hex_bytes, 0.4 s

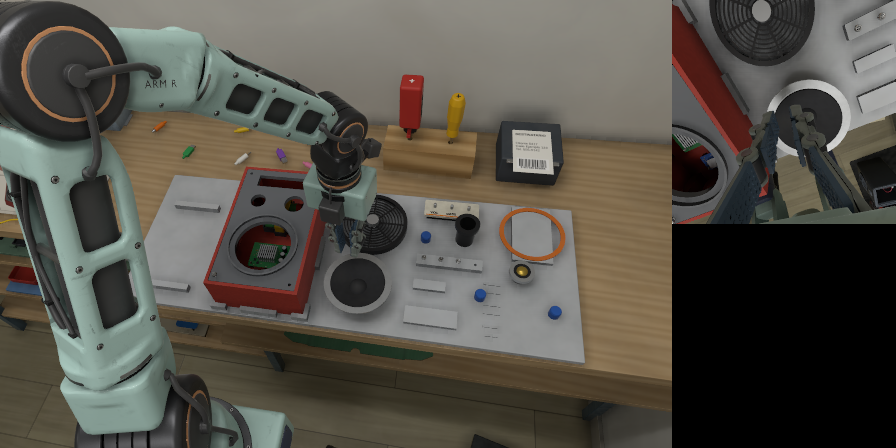R -46 735 466, -1 100 -1, 94 0 -35, 17. Base. Camera 862, -7 82 57, 100 9 0

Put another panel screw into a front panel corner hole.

A53C0396B800800800E10800800800
